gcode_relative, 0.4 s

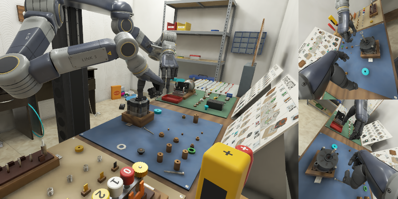R 439 -44 119, -1 5 -100, 30 95 5, 9, tips 17 30 106, 18 64 108, 6 43 74, -10 41 66, -21 39 60. L 410 140 153, 0 0 -100, -56 83 0, 86, tips 15 4 124, 24 -97 125, 7 -97 125, -10 -40 66, -21 -39 59. Base. Camera 764 -585 332, -49 82 -32, 85 53 6

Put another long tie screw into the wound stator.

T1 G91 G1 X30.3 Y-21.6 Z-69.3 A-2.3 B0.3 C1.5 S9.4
